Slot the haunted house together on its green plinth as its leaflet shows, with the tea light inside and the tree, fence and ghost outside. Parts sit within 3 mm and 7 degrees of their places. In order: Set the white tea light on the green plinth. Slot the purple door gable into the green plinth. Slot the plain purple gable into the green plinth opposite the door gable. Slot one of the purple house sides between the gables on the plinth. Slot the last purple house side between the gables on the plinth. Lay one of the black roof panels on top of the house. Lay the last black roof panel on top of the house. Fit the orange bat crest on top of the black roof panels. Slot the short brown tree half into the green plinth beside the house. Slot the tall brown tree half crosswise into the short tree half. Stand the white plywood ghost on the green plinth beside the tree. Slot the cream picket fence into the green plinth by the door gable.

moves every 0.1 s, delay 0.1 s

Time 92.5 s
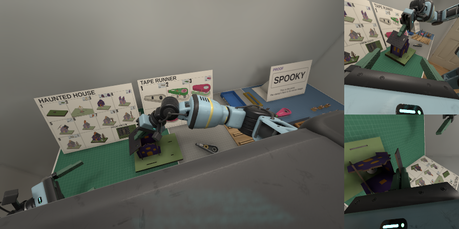C549 R459622320431571482432429480002e573588319 L426616282572514568568502427109e410611171

R504504501
R502502501
hold
R500500500
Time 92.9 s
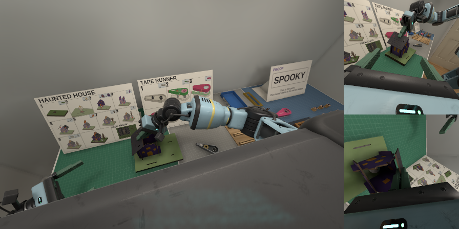C549 R461623321432571482432429479002e574588318 L426616282572514568568501427109e410611171

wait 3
R501501498499500500500
R502502497
R502502498
hold
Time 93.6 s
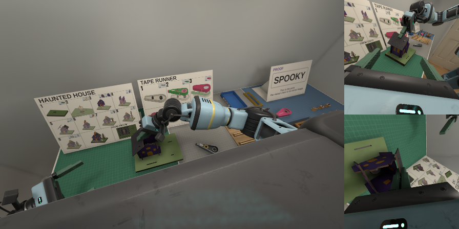C549 R461624320432571481432429480002e575589317 L426616282572514568568501427109e410611171

R502501500
R502502501
R502503501
R502503501
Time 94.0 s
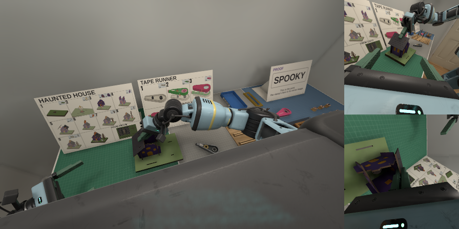C549 R462624320432571481432429480002e576589317 L426616282572514568568502427109e410611171

R503503501
R504504501500500499500
hold
hold
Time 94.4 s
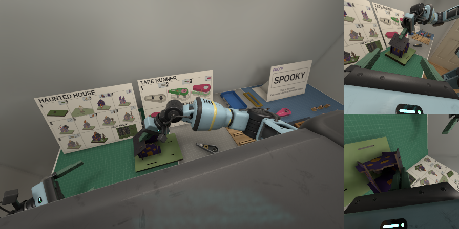C549 R463625321432571481432429480002e577589317 L426616282572514568568501427109e410611171

hold
R501501500500500500510
R501501500500500500509
hold
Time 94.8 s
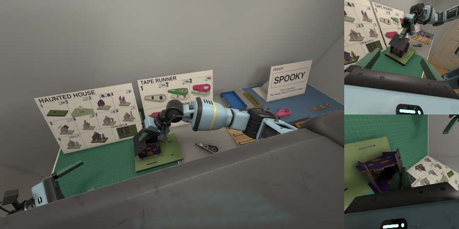C549 R463626321432571481432429480011e577589317 L426616282572514568568501427109e410611171

R499499500
R503495501
R512487504
R521480506
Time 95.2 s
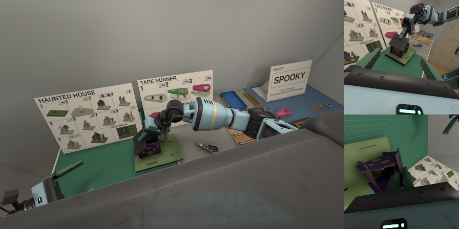C549 R465624321432571481432429480011e579588317 L426616282572514568568501427109e410611171

R528475508501500499500
R535475510504501495500
R542481511508501491500
R544488513511502488513
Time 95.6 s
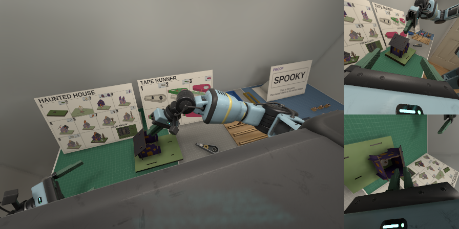C549 R478614325435575485428434478011e591579317 L426616282572514568568502427109e410611171

R542496512512502487500
R540501511512502486520
R539503511512502486500
R541504512512503486514e518484496
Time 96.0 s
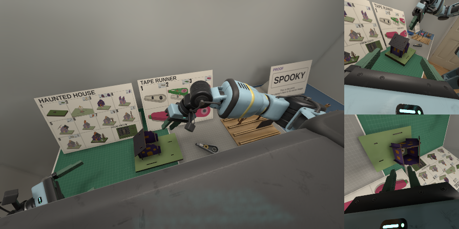C549 R497612330451587502416454470036e601572316 L426616282572514568568501427109e410611171

R543505512512503486500e519484494
R546505513511502486518
R550505514511502486500
R554506513510502486521
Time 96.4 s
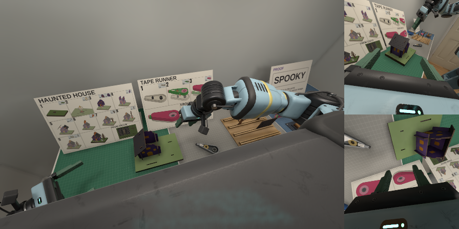C549 R516614336470593520408478468068e610566311 L426616282572514568568502427109e410611171

R556506513509502487500
R555505512508501489520
R555505511506501490500
R554505510504501491510
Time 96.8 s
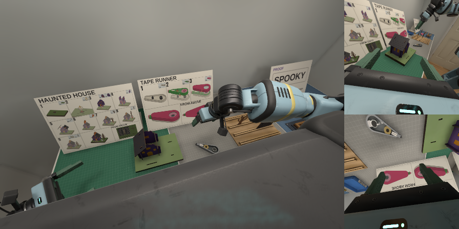C549 R541617341488594533405499468102e623560300 L426616282572514568568502427109e410611171

R554505509504501493500
R555505508503501494500
R554504508503501495500
R553504507502501497500
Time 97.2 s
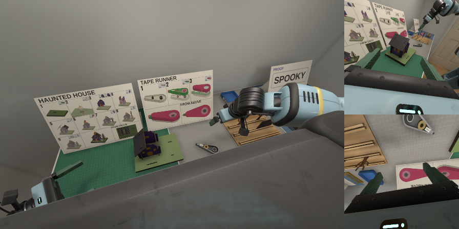C549 R562618345498593538405510470109e632555290 L426616282572514568568502427109e410611171

R554504506502501498500
R554505505
R554505505501501500500
R554505505502501501500e508484472
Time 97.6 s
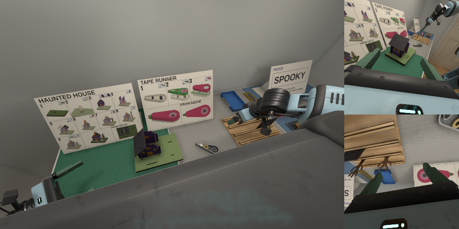C549 R589621348501591540405514471109e640544273 L426616282572514568568502427109e410611171

R552505504502500502500e507486473
R552505504502500504500
R552505503502500505500
R552508503502500505500
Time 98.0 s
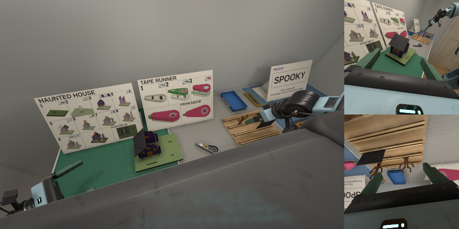C549 R612623350497590543405510472109e642538263 L426616282572514568568502427109e410611171

R552508504502500506500
R546511506502500506500
R537515508503500505500
R523517509502500503500
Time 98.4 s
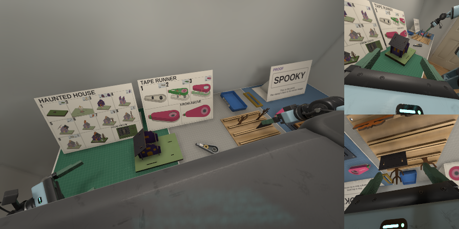C549 R633628352489588546404503472109e642538263 L426616282572514568568502427109e410611171

R509518510
R500515508
R498510505
R499504502500500500500
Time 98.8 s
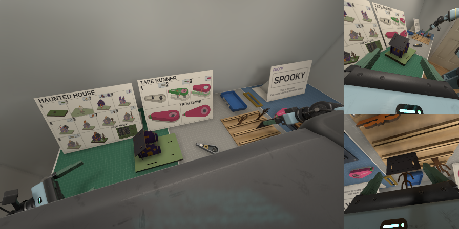C550 R637635356488588546404501472109e641542267 L426616282572514568568501427109e410611171

hold
hold
R500500500
hold
R499505502
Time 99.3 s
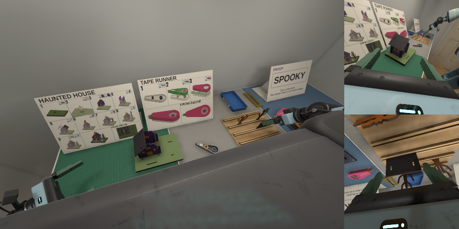C549 R637635356487588546404501472109e641542268 L426616282572514568568502427109e410611171

R497515506
R496521509500500501500
R497521510
R498514507500500500500
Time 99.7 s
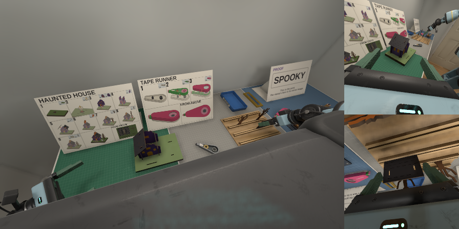C550 R635643360487587547404500472109e640547273 L426616282572514568568501427109e410611171

R499507503
hold
hold
R500500500500500500460
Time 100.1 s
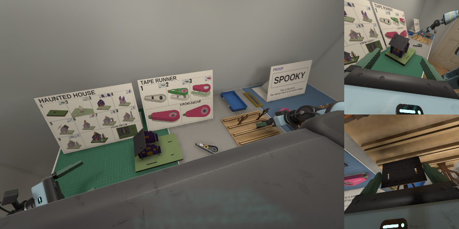C549 R635645361487588546404500472109e639548275 L426616282572514568568502427109e410611171

R500500500500500500460
R500500500500500500460
R500500500500500500490
R500500500500500500490
R500500500500500500490
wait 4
R500490500
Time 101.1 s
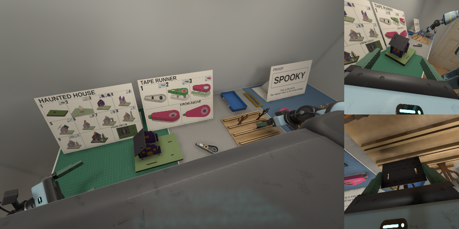C549 R635645361487588546404500472103e639548275 L426616282572514568568502427109e410611171

R499478500
R497468499500499499500
R492463498499498497500
R482460496499496495500e504487482
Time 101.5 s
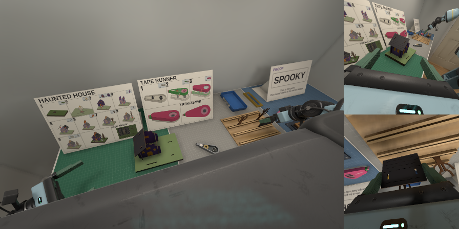C549 R633632360488588546404502471103e641543269 L426616282572514568568502427109e410611171

R472460494499493492500e504491481
R463465493499491489500e502492489
R458469493500490488500e501494495
R454480491498489488500
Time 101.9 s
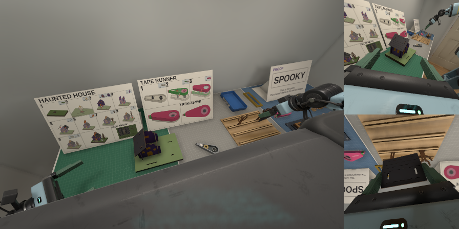C549 R618617357496590544410517459103e642539264 L426616282572514568568501427109e410611171

R453480493499488488500
R451484492498487489500
R450485493498486490500
R448487493498485491500
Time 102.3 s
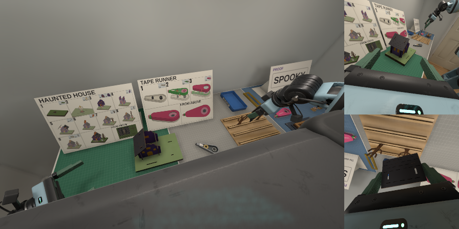C549 R597609354504590543424530442103e641542270 L426616282572514568568501427109e410611171

R448489494498485492500
R448490494498485493500
R447491493497484494500
R447492492497484495500
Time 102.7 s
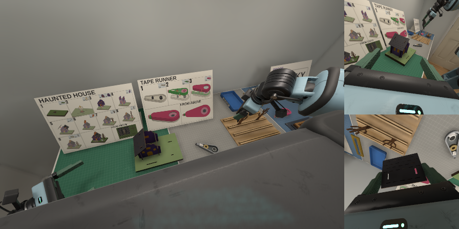C549 R577604351504591541441536428103e637547280 L426616282572514568568502427109e410611171

R447494492496484495500e477515540
R447495491496483494500
R447496490496483494500
R448497489495483494500
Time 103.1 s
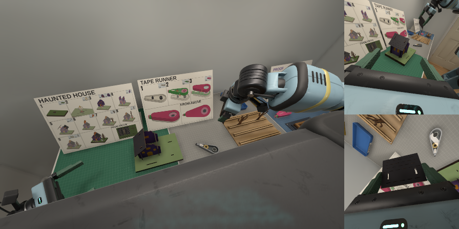C550 R554601347503593537464536414103e627554298 L426616282572514568568501427109e410611171

R449499489494484494500
R451501488493485493500
R452502487492485492500e450504535
R454503487492486491500e448495531
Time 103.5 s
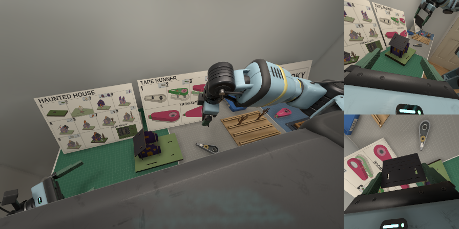C549 R529601341505596527493528404103e602559318 L426616282572514568568501427109e410611171

R455504486492486491500e447484528
R455506485491487491500e445476524
R455510485490488491500e442481519
R454513486491489492500e441488513
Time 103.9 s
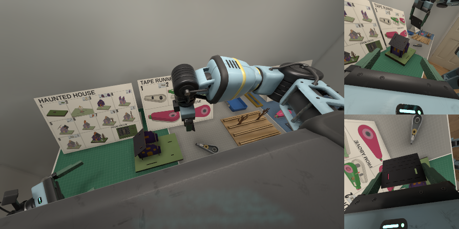C549 R509604334515597516515514402103e578552329 L426616282572514568568502427109e410611171

R454519485492491492500e440495508
R457524486494494494500e445505503
R459527487495495496500
R465528490
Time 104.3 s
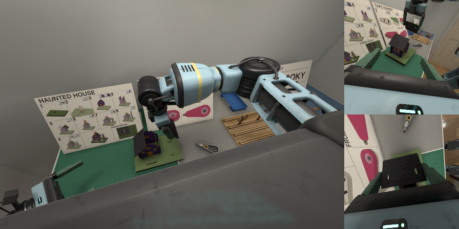C549 R492613329524597509526502403103e559551331 L426616282572514568568501427109e410611171

R471525492500499500500
R478522494
R484517495
R490511497
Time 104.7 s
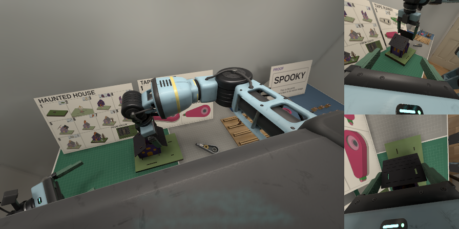C549 R480624325525597508527501404103e542559328 L426616282572514568568502427109e410611171

R494507498
R497504499
R498502500
hold
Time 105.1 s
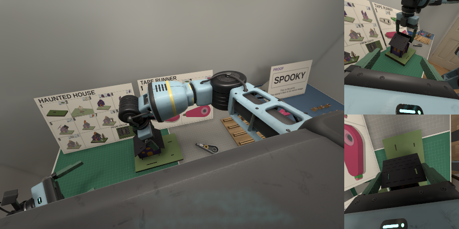C549 R478626325524597508527501404103e540560328 L426616282572514568568502427109e410611171

hold
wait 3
R500502500499500500500
R500503500
R500503500
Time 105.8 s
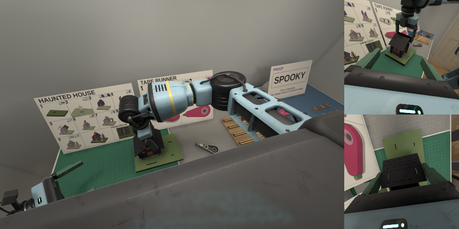C549 R478627325524597507527500404103e540560327 L426616282572514568568502427109e410611171

R499502500
R498502500
R498502499
R498502499
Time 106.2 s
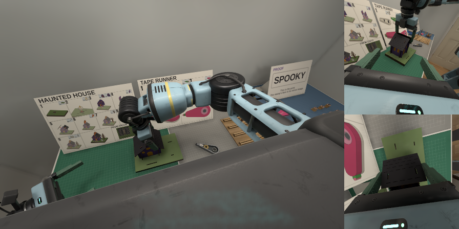C549 R477628324524597507528500404103e539561327 L426616282572514568568502427109e410611171

R498502500
R497503500
R497503499
hold
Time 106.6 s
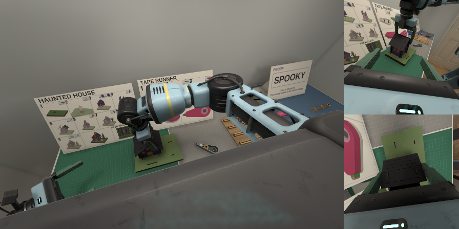C549 R476629324524597507527500404103e538562327 L426616282572514568568502427109e410611171

hold
hold
R500501500500500500510
hold
hold
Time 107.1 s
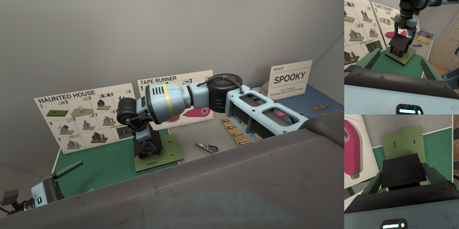C549 R476629324524597508527501404110e538562327 L426616282572514568568501427109e410611171

hold
R498493499
R495482499
R498476500501500501500
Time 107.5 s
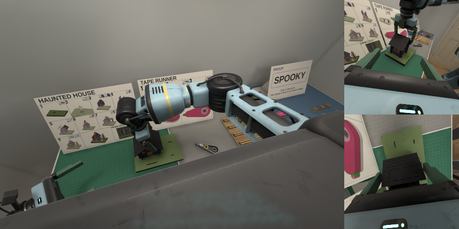C550 R475625324524597507527501404110e537560327 L426616282572514568568502427109e410611171

R508477502502499503500
R523483506503499506491
R538490511505499508500
R548497513506498509480
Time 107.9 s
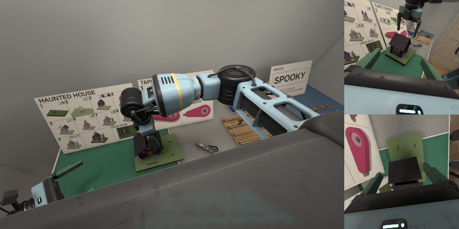C549 R481618326518598512528506404102e545556329 L426616282572514568568501427109e410611171

R551500513507498509500
R551502513506499508488
R552503513506499507500
R553504512505499506487
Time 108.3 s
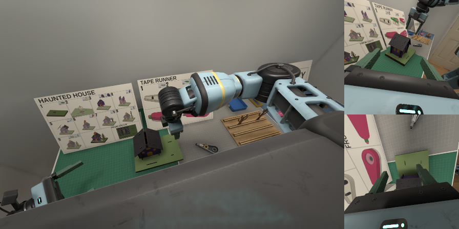C549 R503618332504597522529520406077e574555330 L426616282572514568568502427109e410611171

R554504511505499505500
R554504510504499503487
R554504510504500501500e554493469
R554504509503500500487
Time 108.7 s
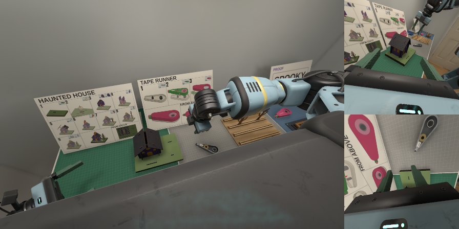C549 R527620337497596529529528409051e602554320 L426616282572514568568502427109e410611171

R554503507502500499500
R555504505502500498490
R556503504502501497500
R557503502501501496500
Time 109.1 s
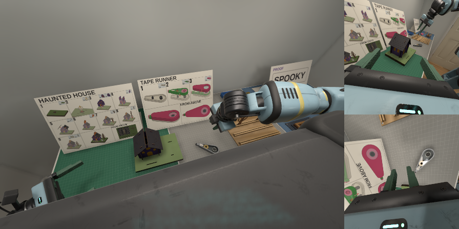C549 R554622340500594533529532410027e626551299 L426616282572514568568502427109e410611171

R557503501500501496500
R556503500499501495500
R556502498498501495500
R556501496497501495500
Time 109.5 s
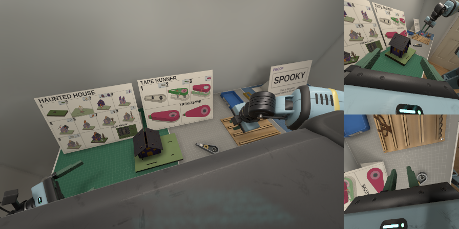C549 R576623340506594532530529409027e635549285 L426616282572514568568502427109e410611171

R557501495497502495500
R556501494496502495500
R556501493495501494500e508498470
R556502492494501494500
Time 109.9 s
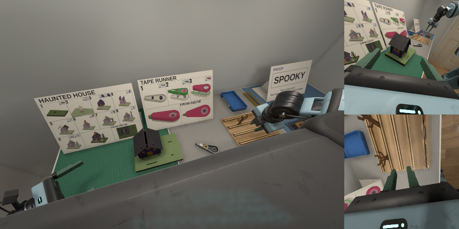C549 R602623338514595527530522407027e641546269 L426616282572514568568502427109e410611171

R556502492493502495500
R557503491492502495500
R556507491492501495500
R550512493493501496500
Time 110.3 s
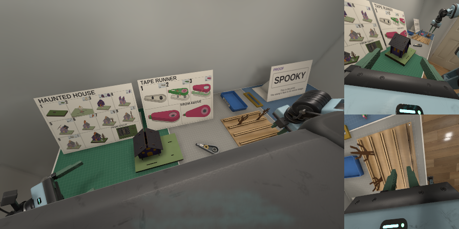C549 R626624334521596516530509405027e643544259 L426616281572514568568502427109e410611171

R542519495494501497500e500504502
R529523498496501498500e499505508
R516522501
R507518500499500499500
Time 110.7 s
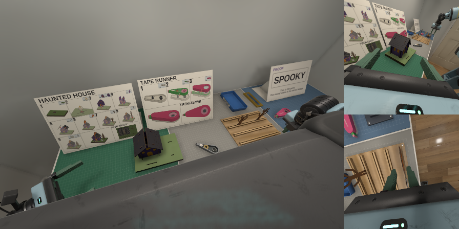C549 R642633332525597508528500404027e643545260 L426616281572514568568502427109e410611171

R503510501
hold
R500501500
hold
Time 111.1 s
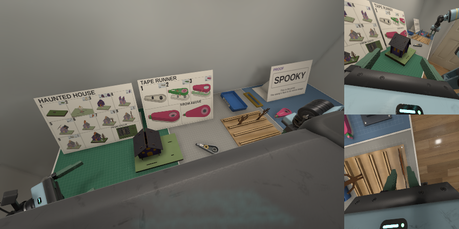C549 R644637332525596507529500404027e642545263 L426616281572514568568502427109e410611171

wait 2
R502507501
R505515501501500500500
R506519501
R506520502
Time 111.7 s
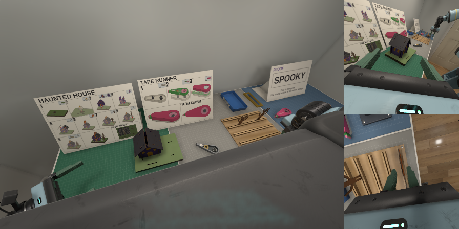C549 R645641333525596508529500404027e642546265 L426616281572514568568501427109e410611171

R505518502
R504514501
R502507500
R501502500
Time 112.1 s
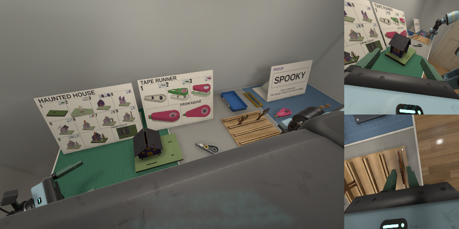C550 R647648333525596508529501404027e641547269 L426616281572514568568501427109e410611171

R500500500
R500500500500500500473
hold
R500500500
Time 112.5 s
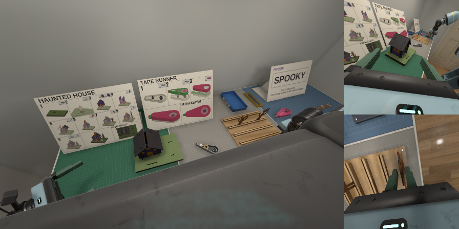C549 R647648333525596508529501404006e641547269 L426616281572514568568502427109e410611171

hold
hold
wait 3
R500490500
R499479500
